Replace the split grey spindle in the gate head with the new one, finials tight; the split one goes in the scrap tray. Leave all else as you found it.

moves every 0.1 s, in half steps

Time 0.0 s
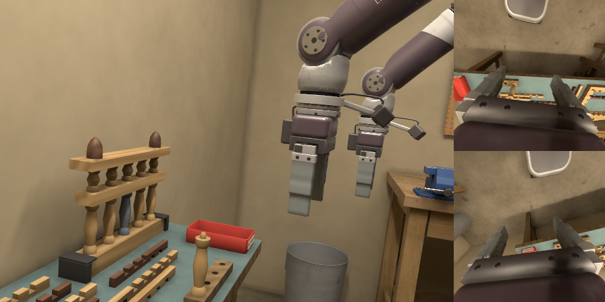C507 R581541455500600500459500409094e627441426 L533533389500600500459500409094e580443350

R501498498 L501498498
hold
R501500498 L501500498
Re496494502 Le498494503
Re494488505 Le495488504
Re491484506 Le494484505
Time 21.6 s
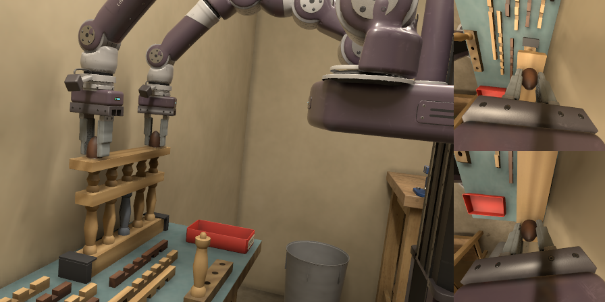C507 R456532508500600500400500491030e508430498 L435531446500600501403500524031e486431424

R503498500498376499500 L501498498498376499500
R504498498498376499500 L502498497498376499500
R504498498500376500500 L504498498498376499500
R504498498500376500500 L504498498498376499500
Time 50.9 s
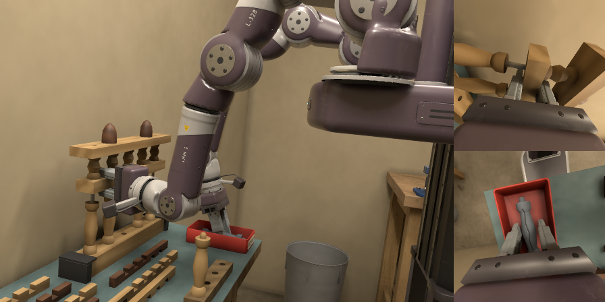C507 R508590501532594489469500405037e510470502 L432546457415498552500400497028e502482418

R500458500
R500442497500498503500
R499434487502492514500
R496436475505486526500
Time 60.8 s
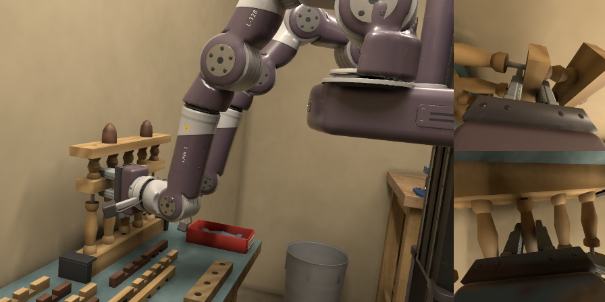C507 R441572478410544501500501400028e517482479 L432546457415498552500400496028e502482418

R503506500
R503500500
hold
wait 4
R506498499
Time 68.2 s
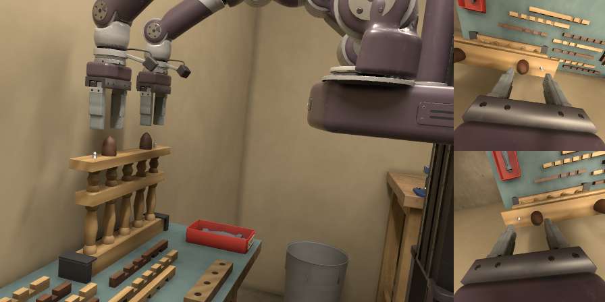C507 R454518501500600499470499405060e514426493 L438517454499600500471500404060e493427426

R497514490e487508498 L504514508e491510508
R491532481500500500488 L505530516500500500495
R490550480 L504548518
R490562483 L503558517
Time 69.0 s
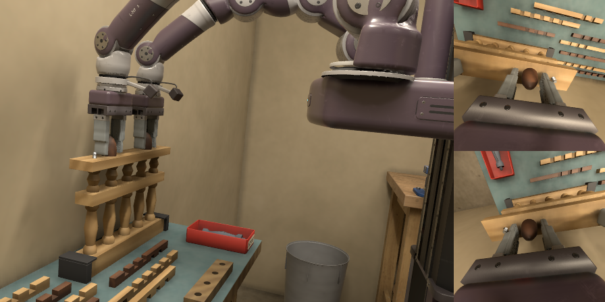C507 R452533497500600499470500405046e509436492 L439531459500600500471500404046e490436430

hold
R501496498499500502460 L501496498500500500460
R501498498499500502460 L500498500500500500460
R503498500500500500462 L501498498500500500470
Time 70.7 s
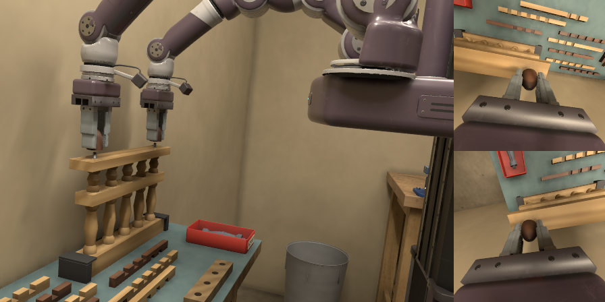C507 R456528508500600499470499405030e512432498 L435527446500600500471500404030e488430423

hold
L503498500
hold
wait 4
R503500500 L503502500
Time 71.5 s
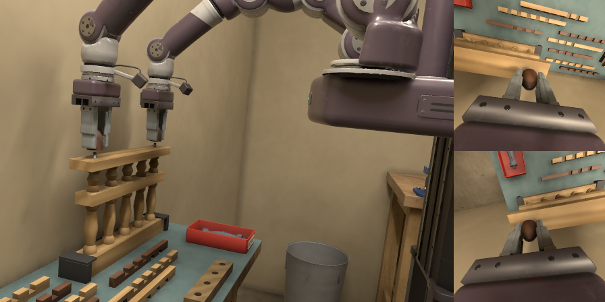C507 R456528508500600499470499405030e512432498 L435527446500600500471500404030e488430423

R501504498 L503506500
R501508498 L504508498
R501510498 L504510498
R503510500 L503510500
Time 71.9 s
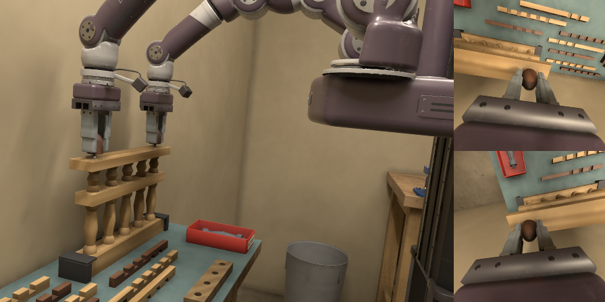C507 R456530508500600499470499405030e512433498 L435529446500600500471500404030e488431423

R503508500 L503508500
R503504500 L501504498
L503500500
hold
hold
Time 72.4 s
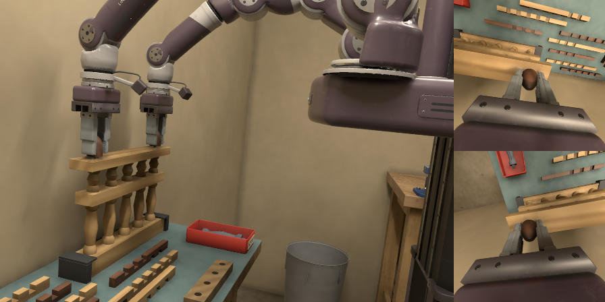C507 R456531508500600499470499405030e511434498 L435530446500600500471500404030e487432423

R501500498500538500500 L503500500502544501500
R501500498500576500500 L503500500502590501500
R501500498500594500500 L503500500500608500500
R501500498500596500500 L503500500500610500500
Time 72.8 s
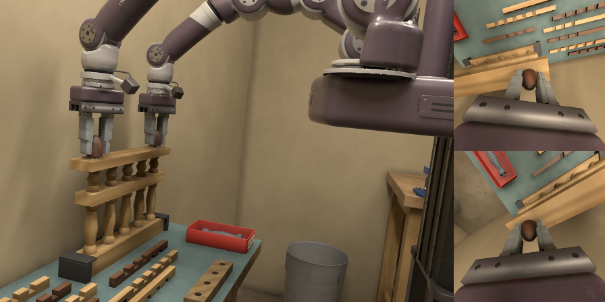C507 R456531508500600499433499426030e511434498 L435530446499600500428500431030e487432423

R501500498500596500500 L503500500500612500500
R501500498500596500500 L503500500500610500500
R501500498500596500500 L504500501500612500500
R501500498500594500500 L504500501500610500500
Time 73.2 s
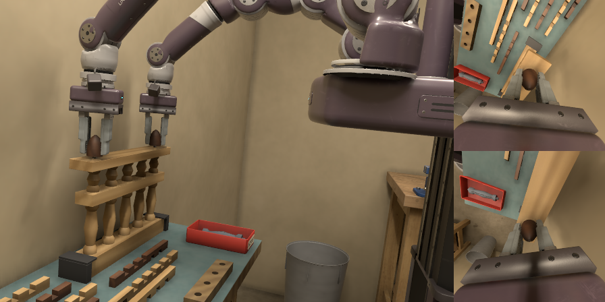C507 R456531508500600499401500486030e511433498 L435530446499600500400499504030e487432423

R501500498500596500500 L504500501500612500500
R501500498500596500500 L504500501500610500500
R501500498500598500500 L504500501500612500500
R501500498500582500511 L504500501500596500511
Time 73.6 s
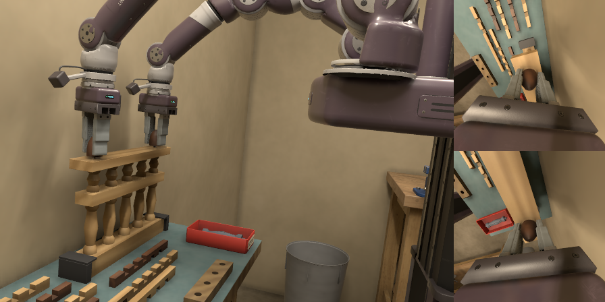C507 R456531508499600499415500553030e511433498 L435530446499600500434499575030e487432423

R501500498500506500500 L504500501500516500500
R501500498500428500500 L504500501500430500500
R503498500500386500500 L503498500500384500500
R504498498500376500500 L501498498500376500500
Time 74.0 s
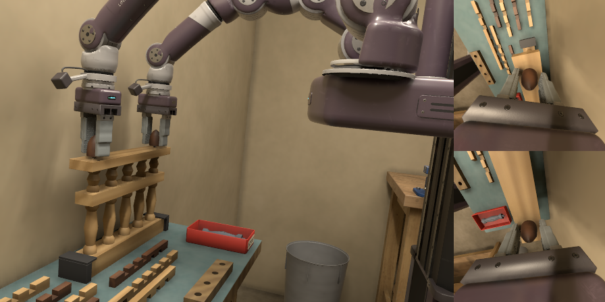C507 R456532508500600499403500524041e511433498 L435530446500600500416499554041e487432423

R504498498500376500500 L502498497500378500500
R503498500500376500500 L501496498500376500500
R503498500500376500500 L503498500500376500500
R503498500500378500500 L503498500500378500500
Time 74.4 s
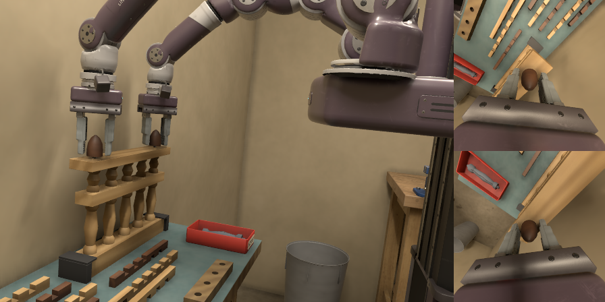C507 R456532508500600499421499438041e511433498 L435530446499600501405500467041e487432423

R503498500500378500500 L503498500500378500500
R503498500500378500500 L503496500500378500500
R503498500500376500500 L503498500500376500500
R503498500500376500500 L501498498500376500500
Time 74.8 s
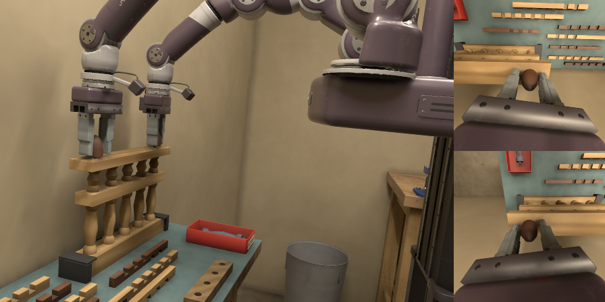C507 R456532508500600499499499400041e511433498 L435530446499600500466500406041e487432423

R503498500502376501500 L501498498500376500500
R501498498500376503500 L503498500500376500500
R501498498499376502500 L503498500500376500500
R503498500500378500500 L503498500500376500500
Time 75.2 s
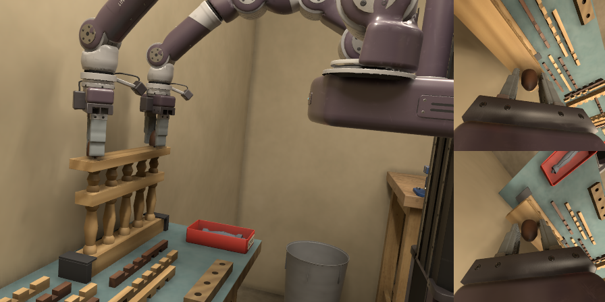C507 R456532508499600499578500437041e511433498 L435530446500600500553500415041e487432423

R503498500502378501500 L503498500500376500500
R503498500502376501500 L504498498500378500500
R503498500500376500500 L502498497500378500500
R504498498500392500460 L501498498500392500460
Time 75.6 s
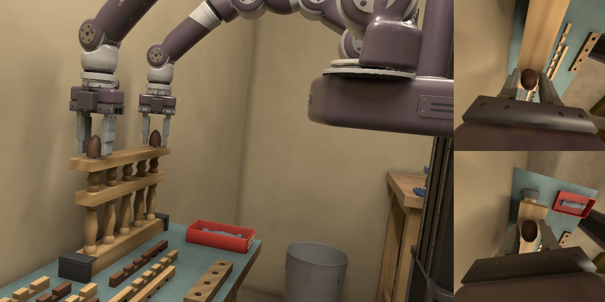C507 R456532508500600499598500521041e511433498 L435530446500600500599500488041e487432423

R501498498500476500500 L503498500500476500500
R501498498500568500500 L503498500502568501500
R501498498502614501500 L503498500502614501500
R501498498500626500500 L503498500500624500500
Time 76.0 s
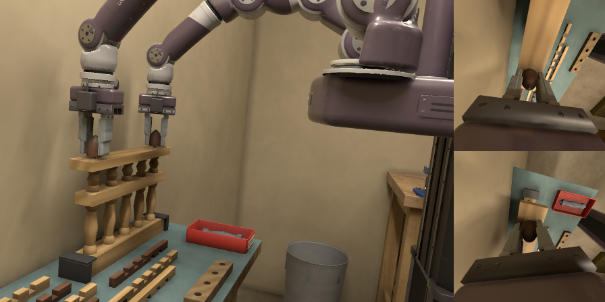C507 R456532508500600499600500499030e511433498 L435530446500600501594501466030e487432423

R503498500500626500500 L503498500500626500500
R503498500500622500500 L503498500500622500500
R503498500500624500500 L503498500500624500500
R503498500500624500500 L503498500502624501500
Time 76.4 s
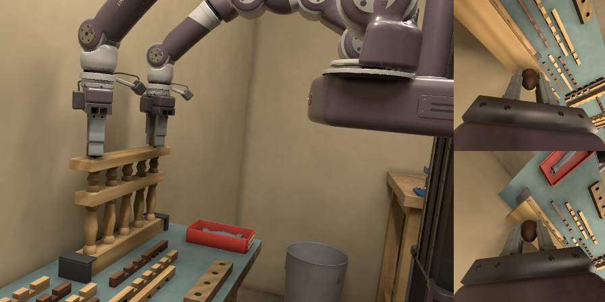C507 R456532508500600499560500420030e511432498 L435530446500600500531500405030e487432423

R503498500500622500500 L503498500502624501500
R503498500500624500500 L503500500502624501500
R503498500500624500500 L503500500500622500500
R501498498500624500500 L503500500500622500500
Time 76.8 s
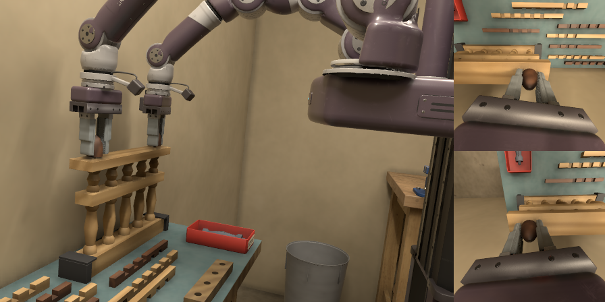C507 R456532508500600500475499403030e510432498 L435530446500600500445500417030e487432423

R501498498500624500500 L503500500500624500500
R501498498500622500500 L503500500500624500500
R501498498500622500500 L503500500500622500500
R501498498500624500500 L503500500500624500500
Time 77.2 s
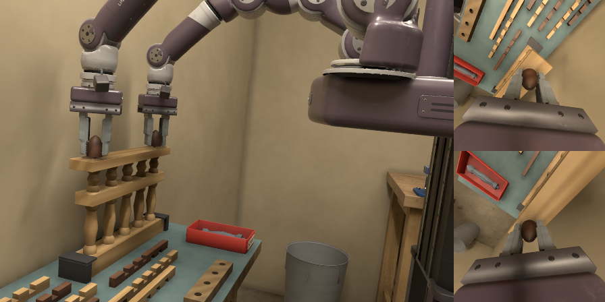C507 R456532508500600500409500459030e510432498 L435530446499600500400499491030e487432423

R501498498499624502500 L503500500501624498500
R501498498499622502500 L503500500501622498500
R501498498498622499500 L503500500500622500500
R501498498500614500500 L503500500500614500500
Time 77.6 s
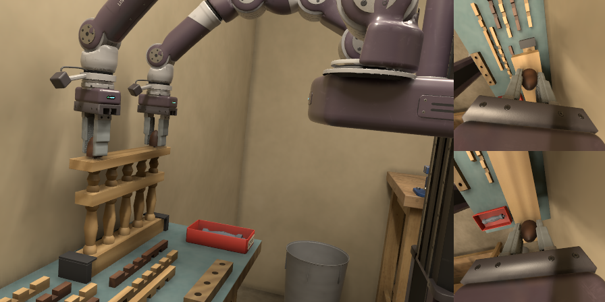C507 R456532508500600500407500536030e510433498 L435530446500600500424500565030e487432423

R501498498499574502500 L503498500500574500500
hold
hold
R501498498500500500500
hold
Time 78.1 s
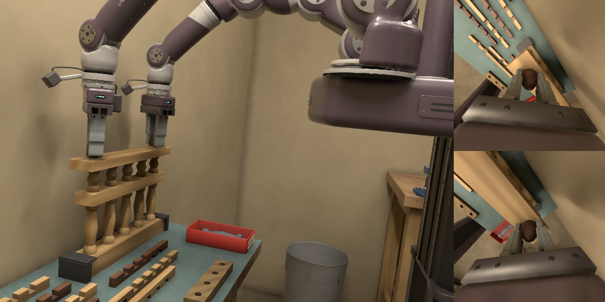C507 R456532508500600500431500573030e510432498 L435530446499600500458500591030e487432423

hold
R501498498499450502511 L503498500500450500511
R503498500499400502500 L504498498500400500500
R503498500500376500500 L504498498500378500500
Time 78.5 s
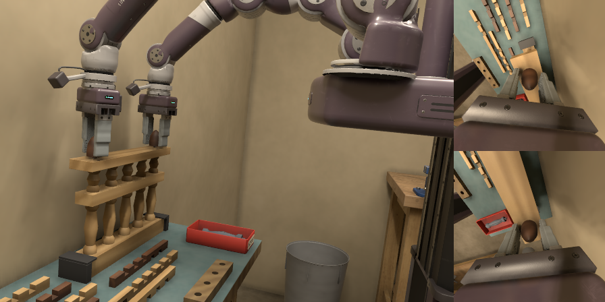C507 R456532508499600499406500535041e510432498 L435530446500600500422500563041e487432423

R503498500500374500500 L503498500500376500500
R504498498500378500500 L501498498500378500500
R504498498500378500500 L501498498500378500500
R503498500502376501500 L503498500500376500500
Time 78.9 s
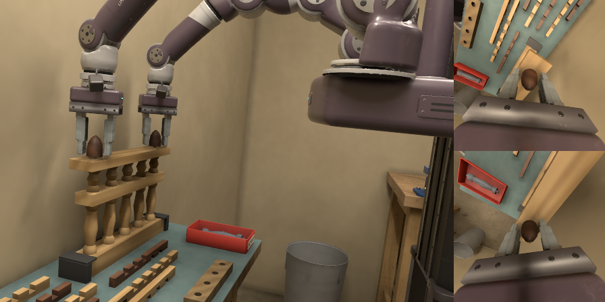C507 R456532508500600499415499448041e510432498 L435530446500600500402500478041e487432423

R503498500502376501500 L503498500500376500500
R503498500500378500500 L503498500500378500500
R501498498500376500500 L503498500500376500500
R501498498500378500500 L503498500500378500500
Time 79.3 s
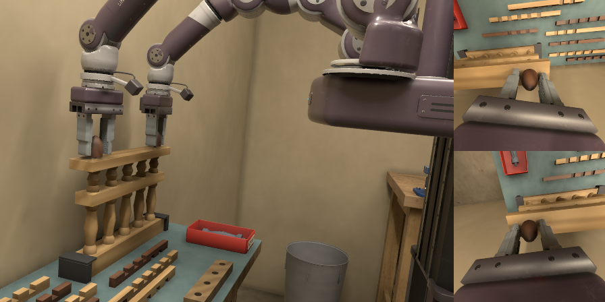C507 R456532508500600499487499401041e510432498 L435530446500600500456500410041e487432423

R503498500500376500500 L501498498500376500500e501510498
R503498500500376500500 L501498498500376500500
R503498500502376501500 L504498498500376500500
R501494498502378501500 L503496500500378500500
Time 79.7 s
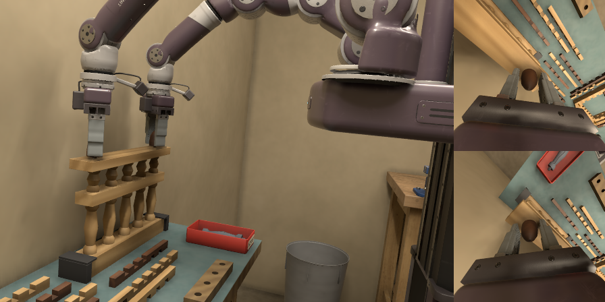C507 R456532508499600499570500428041e511433498 L435530446500600500543500410041e487432423

R504498498500376500500 L503500500500376500500
R503500500500376500500 L500498500500376500500
R502498501500378500500 L501498498500378500500
R503498500502376501500 L503498500500376500500
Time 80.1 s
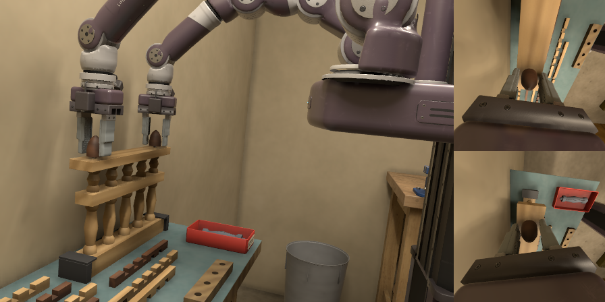C507 R456532508500600499600500510041e510433498 L435530446500600500597500477041e487433423

R501498498500392503460 L503498500500392500460
R501498498499476502500 L503498500499474502500
R503498500500568500500 L504498498499568502500
R503498500500614500500 L504498498500614500500
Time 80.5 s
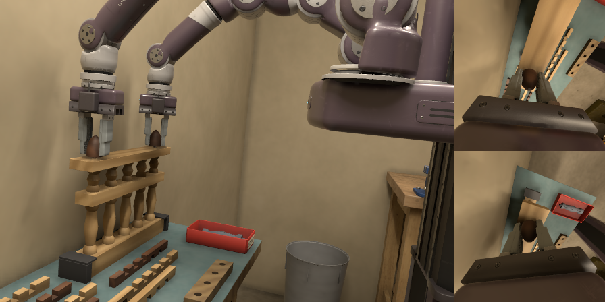C507 R456532508499600499600501509030e510432498 L435530446500600500597500476031e487433423

R503498500500622500500 L504498498500624500500
R503498500498624499500 L504498498502626501500
R503498500498624499500 L504498498500624500500
R503498500500624500500 L504498498500624500500
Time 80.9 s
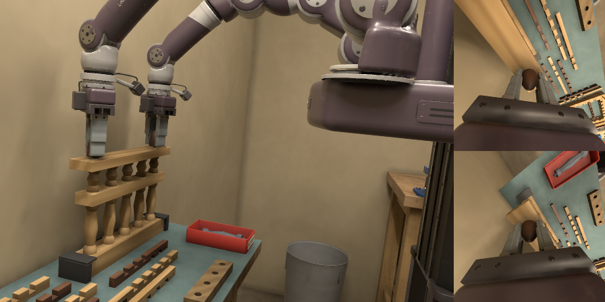C507 R456532508499600499569500427030e510432498 L435530446499600500541501409031e487432423

R503498500500624500500 L504498498500624500500
R503498500498624499500 L503498500500624500500
R503498500498622499500 L503498500500622500500
R503498500498624499500 L503498500500624500500
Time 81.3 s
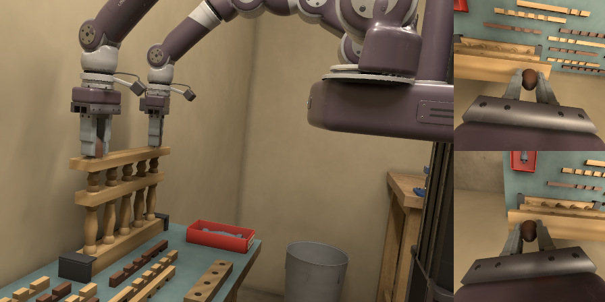C507 R456532508499600500486500401030e510432498 L435530446499600500455500411031e487432423

R503498500498624499500 L503498500500624500500
R503498500498624499500 L503498500500624500500
R503498500499622502500 L503498500500622500500
R503498500499624502500 L503500500500624500500
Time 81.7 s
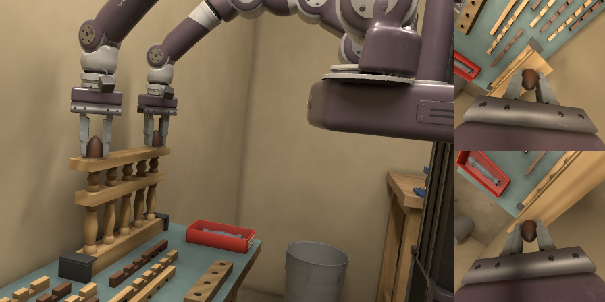C507 R456532508500600500414500449030e510432498 L435530446499600500402499480031e487432423

R503498500500622500500 L503500500500622500500
R503498500500624500500 L503500500500624500500
R503498500499624502500 L503500500500624500500
R503498500499626502500 L504500501500624500500
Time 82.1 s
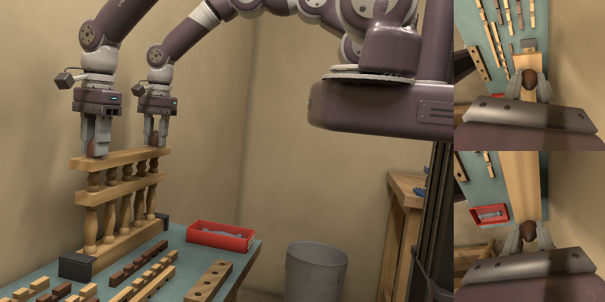C507 R456532508500600500407500536030e510432498 L435531446499600500424499565031e487432423

R503498500500608500511 L504500501500608500510
R503498500500524500500 L506498499501524498500
R503498500499434502500 L503498500500434500500
R501498498499386502500 L501498498500386500500
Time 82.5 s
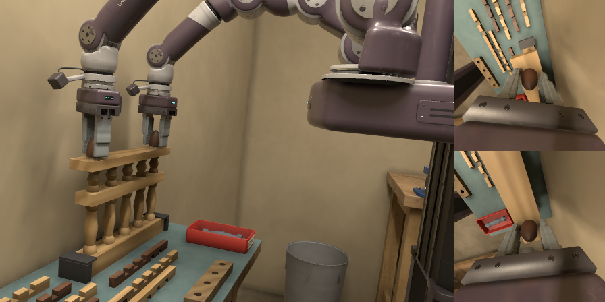C507 R456532508500600499406500535041e510432498 L435531446499600500423499563041e487432423

R501498498500376500500 L503498500500378500500
R501498498500376500500 L503498500500376500500
R503498500499376502500 L501498498500376500500
R503498500499376502500 L501498498500376500500
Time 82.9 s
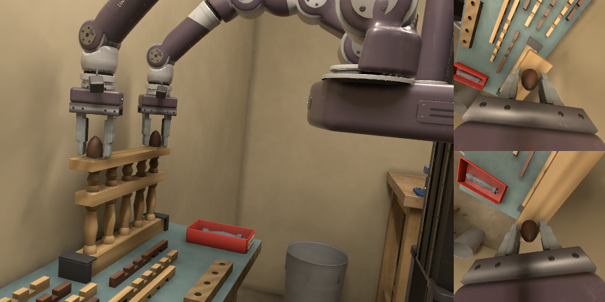C507 R456532508500600499415499448041e510432498 L435531446499600501402500479041e487432423

R503498500502376501500 L503498500500376500500
R503498500502378501500 L503498500500378500500
R504498498500378500500 L503498500500378500500
R503498500500376500500 L503498500500376500500
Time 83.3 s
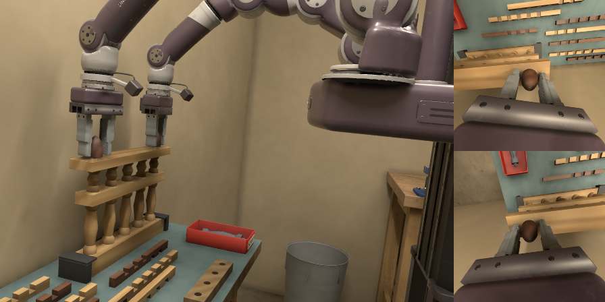C507 R456532508500600499487499401041e510432498 L435531446499600500455500411041e487432423

R503498500500374500500 L503498500500374500500
R503498500502376501500 L504498498500376500500
R501498498502378501500 L502498497500378500500
R501498498500376500500 L501498498500376500500
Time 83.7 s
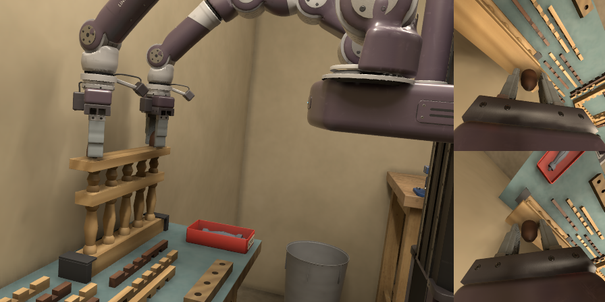C507 R456532508500600499571500429041e510432498 L435531446500600500543500410041e487432423

R503498500500378500500 L503498500500378500500
R503498500500378500500 L503498500500378500500
R503498500502378501500 L503498500500378500500
R504498498500376503500 L501498498500376500500
